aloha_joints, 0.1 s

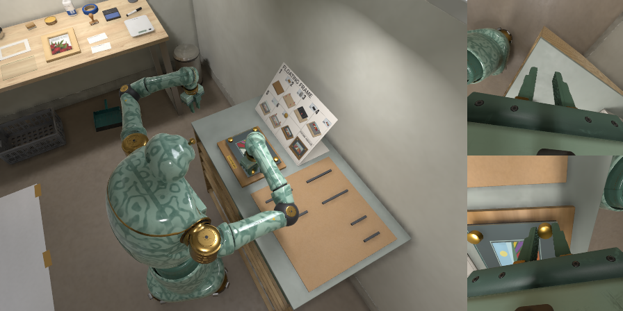R joints 90 19 -70 103 136 -139 -136, 464 -47 82, -2 0 -100, -100 0 2, 24. L joints 100 75 -73 110 141 -130 3, 452 394 125, 1 -1 -100, 98 18 1, 28. Torso joints 240. Base. Camera 24 -524 1201, 32 44 -84, 79 -61 -2
[1.744, 1.302, -1.278, 1.920, 2.466, -2.262, 0.050, 0.25, 1.579, 0.324, -1.223, 1.794, 2.381, -2.419, -2.371, 0.22, 0.240, 0.000, 0.000, 0.000]

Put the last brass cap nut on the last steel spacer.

[1.742, 1.302, -1.278, 1.919, 2.464, -2.260, 0.048, 0.25, 1.565, 0.309, -1.207, 1.785, 2.377, -2.440, -2.480, 0.00, 0.240, 0.000, 0.000, 0.000]
